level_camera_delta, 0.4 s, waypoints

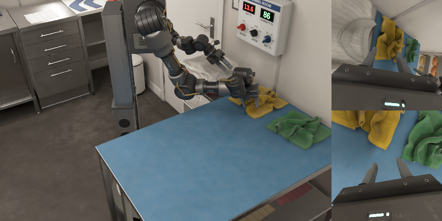R 385 1023 1470, 31 93 18, 90 -23 -36, 54. L 307 976 1774, 71 69 -17, 39 -58 -72, 53. Base. Camera 1959, -2 58 82, 100 4 0

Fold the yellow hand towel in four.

R519511516491472507500 L510516465525550515500 B500500500
